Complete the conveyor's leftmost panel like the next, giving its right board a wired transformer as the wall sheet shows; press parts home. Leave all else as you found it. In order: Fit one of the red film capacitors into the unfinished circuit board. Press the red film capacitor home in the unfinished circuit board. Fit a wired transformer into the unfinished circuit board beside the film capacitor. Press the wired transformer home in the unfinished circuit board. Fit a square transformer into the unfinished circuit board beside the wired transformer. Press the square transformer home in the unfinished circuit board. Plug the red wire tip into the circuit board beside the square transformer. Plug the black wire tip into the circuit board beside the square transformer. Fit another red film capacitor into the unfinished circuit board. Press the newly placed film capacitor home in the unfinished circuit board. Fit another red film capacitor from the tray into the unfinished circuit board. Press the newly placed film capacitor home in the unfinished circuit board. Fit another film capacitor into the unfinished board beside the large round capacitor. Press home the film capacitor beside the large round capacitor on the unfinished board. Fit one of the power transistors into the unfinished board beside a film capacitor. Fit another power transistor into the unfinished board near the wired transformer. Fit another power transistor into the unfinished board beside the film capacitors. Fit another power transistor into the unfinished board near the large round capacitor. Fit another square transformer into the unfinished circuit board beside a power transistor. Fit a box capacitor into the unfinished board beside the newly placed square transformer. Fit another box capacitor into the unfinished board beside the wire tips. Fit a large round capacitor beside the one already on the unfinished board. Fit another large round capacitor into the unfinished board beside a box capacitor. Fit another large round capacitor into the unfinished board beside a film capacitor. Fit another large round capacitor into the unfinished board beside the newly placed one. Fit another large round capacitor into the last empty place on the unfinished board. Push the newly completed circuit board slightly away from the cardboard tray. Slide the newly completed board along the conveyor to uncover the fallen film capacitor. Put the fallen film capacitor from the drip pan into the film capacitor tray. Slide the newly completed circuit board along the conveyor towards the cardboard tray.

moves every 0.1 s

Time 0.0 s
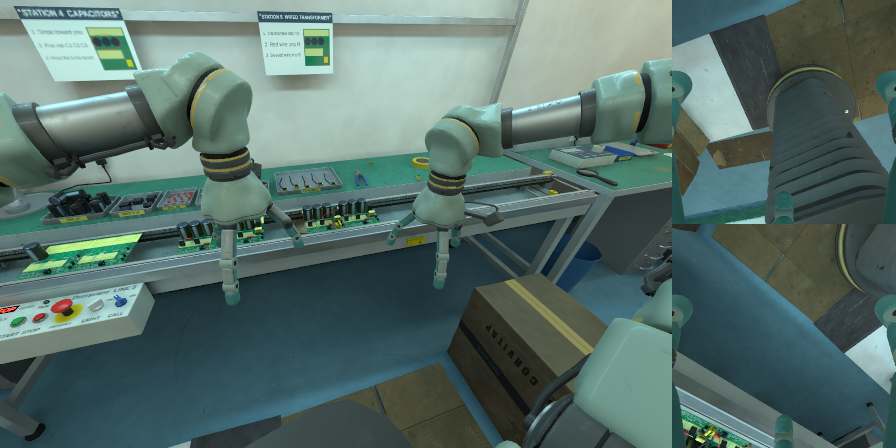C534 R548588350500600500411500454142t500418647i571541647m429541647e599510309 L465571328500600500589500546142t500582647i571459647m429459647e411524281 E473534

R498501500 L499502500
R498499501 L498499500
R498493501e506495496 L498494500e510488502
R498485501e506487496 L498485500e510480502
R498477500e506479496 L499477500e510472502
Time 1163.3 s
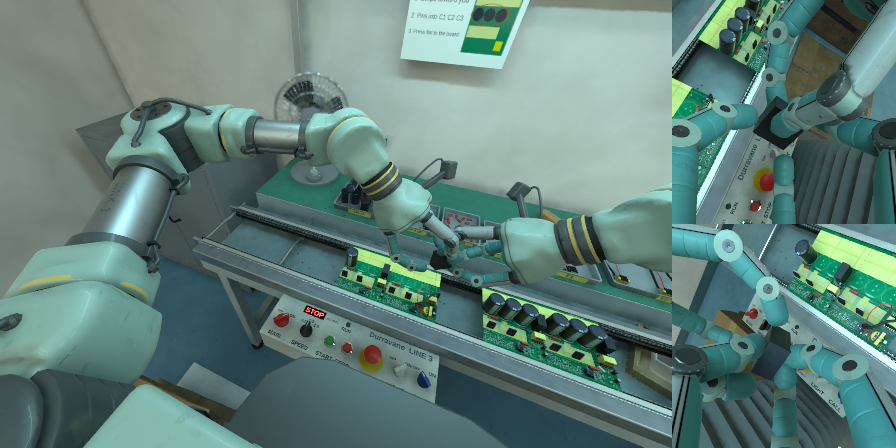C543 R554585318441571538567569474009t500476646i505505645m495505645e646537242 L546582319565571474539439431048t500532646i528484646m473484646e446542336 E522542

Rt500521490m521483482 L489488503
Ri481484485 L490488503
L493491502m499500500
L496494501
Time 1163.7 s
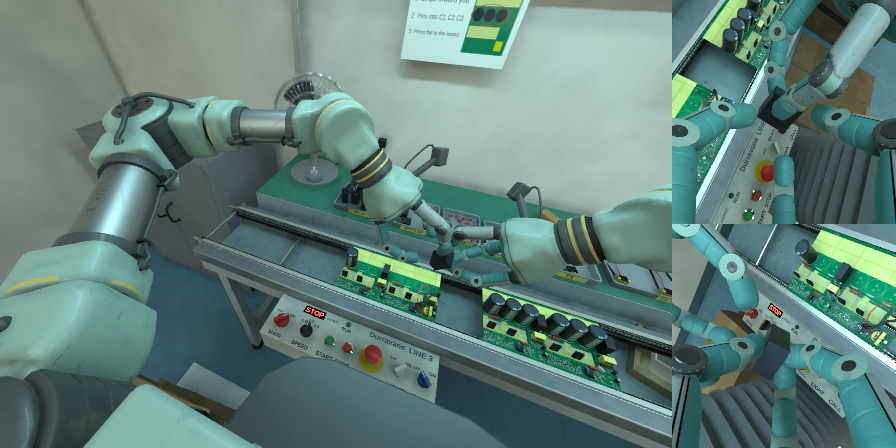C543 R554585318441571538567569474009t500476646i505504645m494504646e646537242 L542578321565571474538439431049t500532646i529484646m472484646e442540335 E522542

hold
hold
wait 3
L502501497
L502501496
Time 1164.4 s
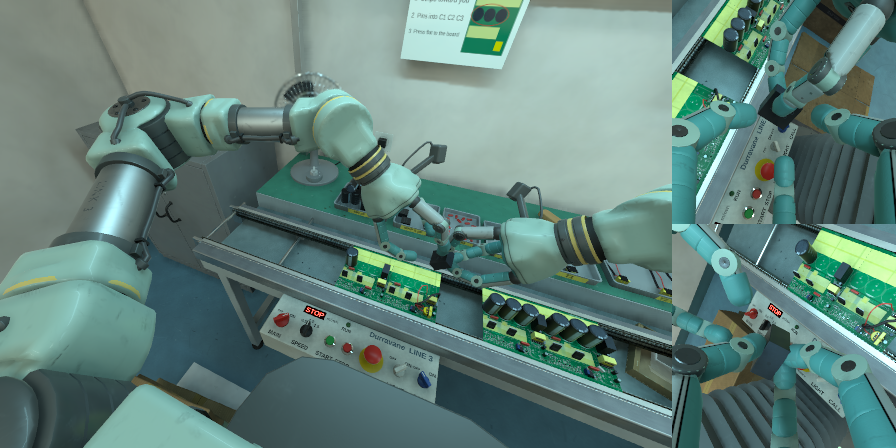C543 R554585318441571538567569474009t500476646i505504645m494504646e646537242 L541577321565571474539439431049t500532646i529484646m471484646e442539334 E522542

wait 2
L502501498
hold
Ri482484485m520483482
R504502501500500499500t499526486i479482480m524481477 L502502499499498500500t500497500i497501500m503502500
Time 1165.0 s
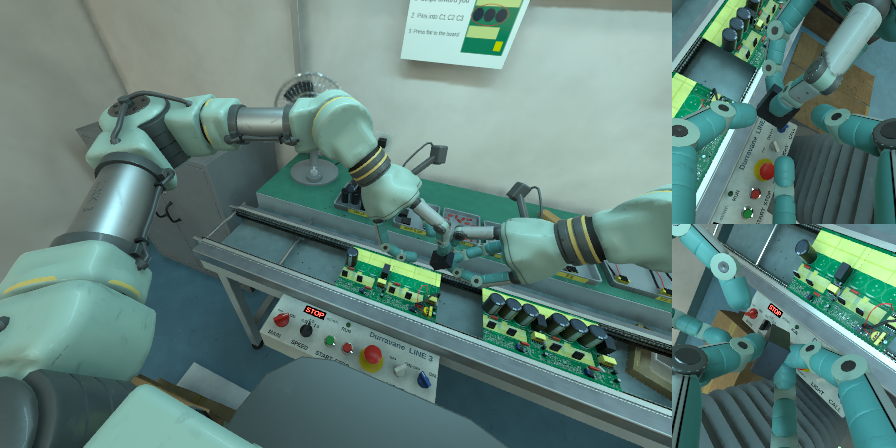C543 R554585318441571538567569474009t500476646i505504645m494504646e646537242 L541577320565571474539439431049t500532646i529484646m471484646e442539334 E522542

R507508505498500496500t499531482i473479474m529479471 L501507502493490502500i496502500m504502500
R510514510495500493500t499532481i473479472m530478469 L500513505486481504500t500497500
R512519514494499490500t499532481 L499516508481475505500t500497500i496502500m504502500
R512520515494499489500t499531482 L499517509479473504500t500497500
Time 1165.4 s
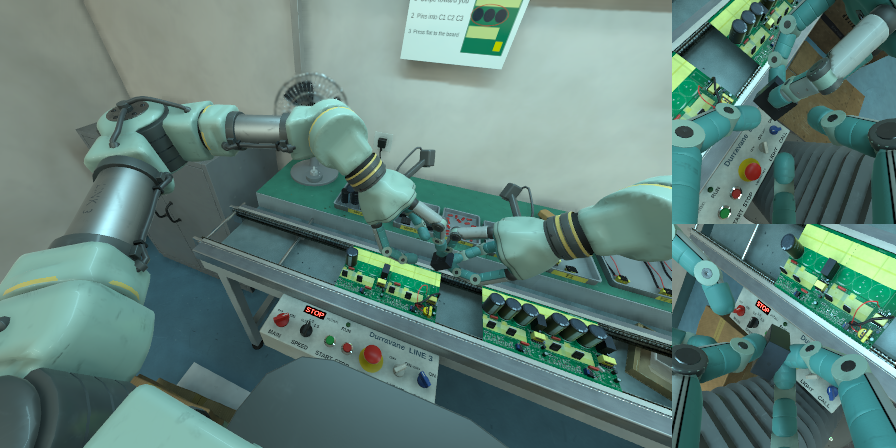C543 R556589321446577534572563471008t500477646i505504645m495504645e643535246 L541581323568570476553432449041t500529646i525486646m475486646e439541334 E522542

R512521514494499489500 L499517508479473504500t500494498i491505497m509505497
R512520514494500490500 L499518507478473504500t500499500i499501500m501501500
R513520514494500490500 L499518506478474503500t500493498i490506496m510506496
R513520514494500489500 L499518507478474503500t500484493i480512489m520512489
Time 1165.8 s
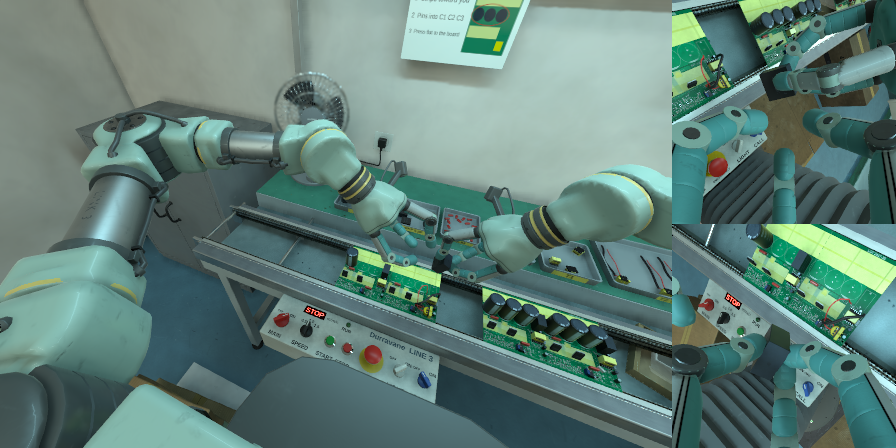C543 R560597326457586528580550468008t500476646i505504645m495504645e638533254 L540586326572567481566426490031t500525645i520489645m480489645e436546334 E522542

R512521514494499489500 L499518507477474503500t500499500i497502499m503502499e463518488
R512521515494499489500 L499518507477474503500t500506503i509495504m491495504
R512521515494500490500t499531481i474479473 L499517506476474502500
R512521514493500489500 L500518505476474501500i510494504
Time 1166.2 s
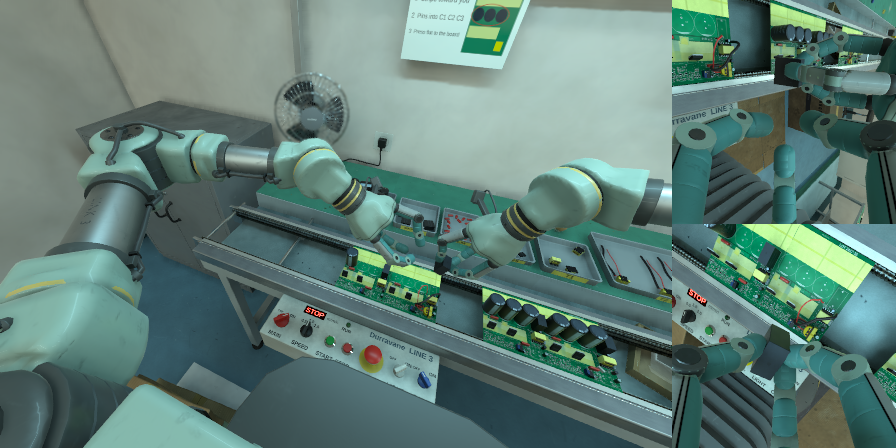C543 R564604331468592521586538465008t500476646i505504645m495504645e632532263 L539592330575564486565430528024t500523645i516491644m484491644e432549333 E522542

R512521514494500489500 L501518505475474501500
R512521514494499489500 L502519505475474502500
R511521514494499490500 L505522503475475504500
R511522513493499490500 L508524502476475506500
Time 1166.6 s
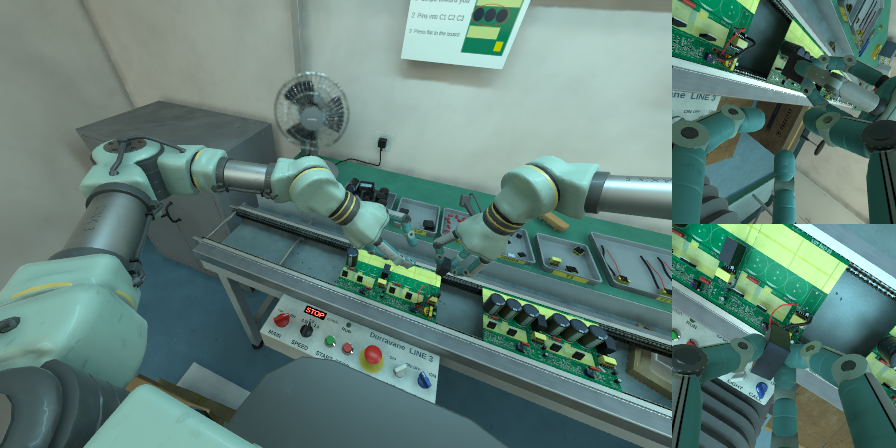C543 R569613337482598512591521463008t500477645i505504645m495504645e624533271 L539599333579561492548448570035t500526646i522487646m477487646e431554332 E522542

R511522513494500489500 L510526501476475507500
R511522513494500489500t499531481i474479474 L511526501476475507500
R510522511495499491500 L510526500476475506500
R508524508496499494500 L510525500477475505500
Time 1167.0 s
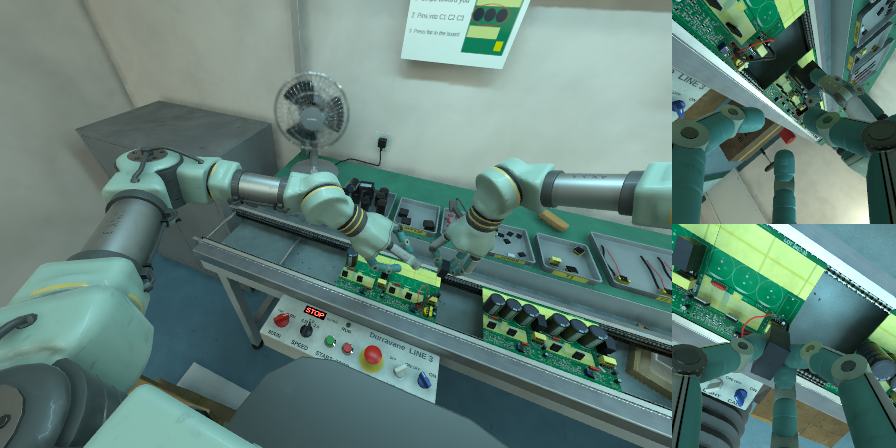C543 R572620342494600504592507462008t500477645i505504645m495504645e614535280 L541607335576565496528473592035t500526646i523487646m477487646e436559334 E522542

R506524504498500496500 L510525501478474505500e485518494
R503524501 L511525501478474504500e486518494
R503522499t499531482i475478475 L510525502478473504500
R502522498 L509525502479473503500
